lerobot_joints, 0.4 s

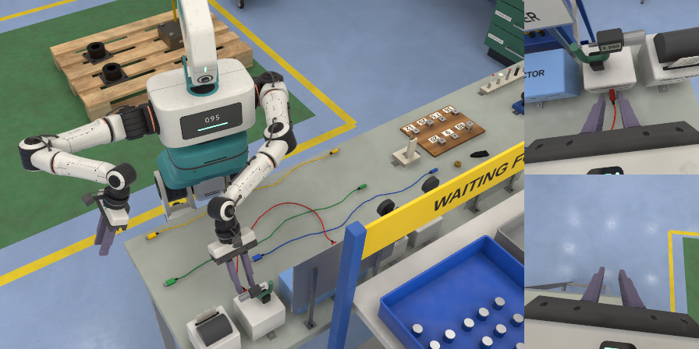R joints 123 71 -111 120 -96 110 -54, 383 -428 135, 5 -42 -91, -99 -13 0, 34. L joints 99 -13 -105 47 84 -75 74, 624 -75 61, 42 8 -91, 18 -98 0, 30. Torso joints 309. Base. Camera 1463 -343 1412, -65 25 -71, 37 93 -1
{"right_j1.pos": 123.2, "right_j2.pos": 71.1, "right_j3.pos": -110.5, "right_j4.pos": 120.1, "right_j5.pos": -95.5, "right_j6.pos": 109.9, "right_j7.pos": -54.0, "right_grip.pos": 26, "left_j1.pos": 98.8, "left_j2.pos": -13.4, "left_j3.pos": -105.1, "left_j4.pos": 47.4, "left_j5.pos": 83.8, "left_j6.pos": -75.2, "left_j7.pos": 73.5, "left_grip.pos": 23, "t1.pos": 309.0, "forward.pos": 0.0, "left.pos": 0.0, "turn_left.pos": 0.0}

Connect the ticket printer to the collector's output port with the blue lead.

{"right_j1.pos": 122.4, "right_j2.pos": 68.8, "right_j3.pos": -110.5, "right_j4.pos": 120.0, "right_j5.pos": -94.6, "right_j6.pos": 109.2, "right_j7.pos": -51.7, "right_grip.pos": 26, "left_j1.pos": 105.2, "left_j2.pos": -0.4, "left_j3.pos": -105.9, "left_j4.pos": 69.4, "left_j5.pos": 84.5, "left_j6.pos": -80.8, "left_j7.pos": 91.7, "left_grip.pos": 23, "t1.pos": 309.9, "forward.pos": 0.2, "left.pos": 0.0, "turn_left.pos": 0.0}
